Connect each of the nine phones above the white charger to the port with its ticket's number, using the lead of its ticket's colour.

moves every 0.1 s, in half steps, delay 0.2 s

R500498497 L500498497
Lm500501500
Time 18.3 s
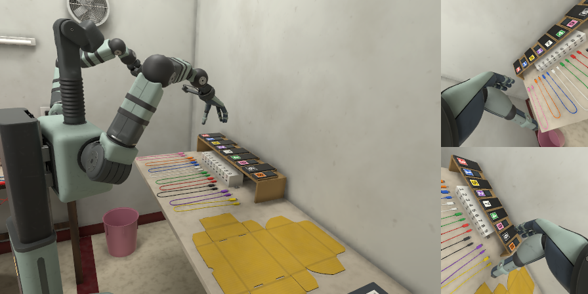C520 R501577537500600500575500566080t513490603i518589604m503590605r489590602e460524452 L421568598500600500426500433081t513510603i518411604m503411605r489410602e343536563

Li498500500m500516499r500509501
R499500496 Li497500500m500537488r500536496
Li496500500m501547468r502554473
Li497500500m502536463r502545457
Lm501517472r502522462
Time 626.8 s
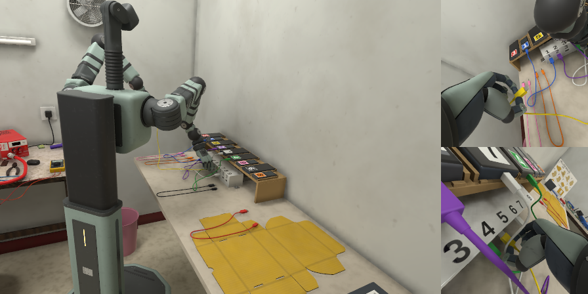C520 R498659592512599511555503416005t514525591i515549592m506537554r491536547e478551582 L432615623510599492438500422002t517472590i519452592m505462553r491464547e369512593

Rt501509496i501492495m500500499
Rt502510496i502491495
Rt502511495i502490494
Rt502512495i502489494
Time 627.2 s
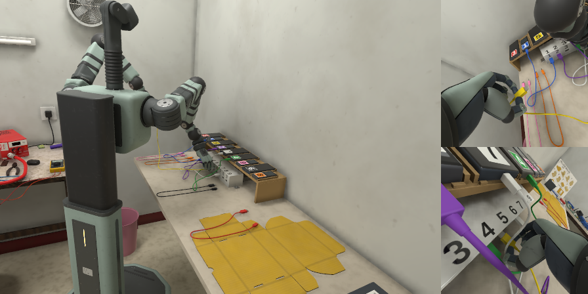C520 R498659592512599511555503416005t514525591i515549592m506537553r491536547e478551582 L432615623510599492438500422002t517472590i519452592m505462553r491464547e369512593

hold
R502500499
R499500498
R498500497
R498500497
R495500496
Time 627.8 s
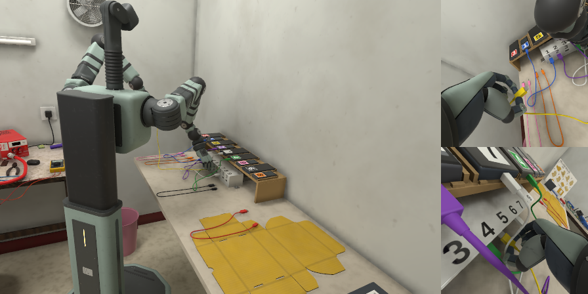C520 R498659592512599511555503416005t514525591i515549592m506537553r491536547e478551582 L432615623510599492438500422002t517472590i519452592m505462553r491464547e369512593

hold
hold
hold
hold
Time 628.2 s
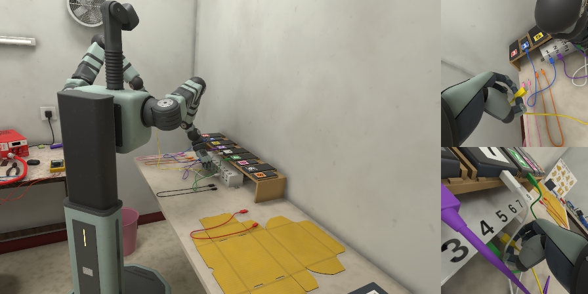C520 R498659592512599511555503416005t514525591i515549592m506537553r491536547e478551582 L432615623510599492438500422002t517472590i519452592m505462553r491464547e369512593

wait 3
R499500498504504495500
R499500498505510489500
R499498498
hold
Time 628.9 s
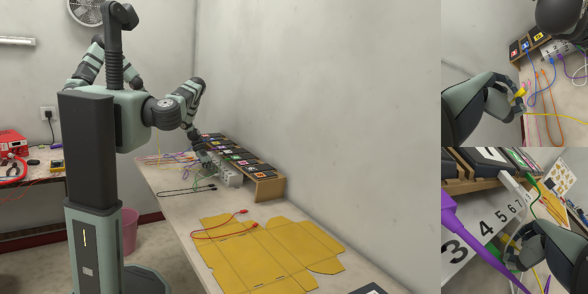C520 R498659592514598512553503415005t514525591i515549592m506537553r491536547e478551582 L432615623510599492438500422002t517472590i519452592m505462553r491464547e369512593

R499498498502500499500
hold
hold
hold
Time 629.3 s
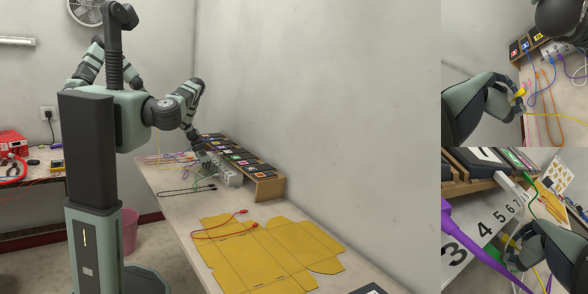C520 R498659592517598513551503414005t514525591i515549592m506537553r491536547e477552583 L432615623510599492438500422002t517472590i519452592m505462553r491464547e369512593

hold
R500498500500502500500
R503498501500504500500
hold
R502500499
R503500501
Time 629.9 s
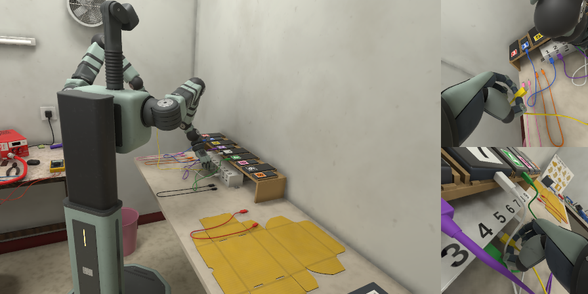C520 R498659592517598513550503413005t514525591i515549592m506537553r491536547e478552583 L432615623510599492438500422002t517472590i519452592m505462553r491464547e369512593

R504498499
R504498499
R506498501
hold
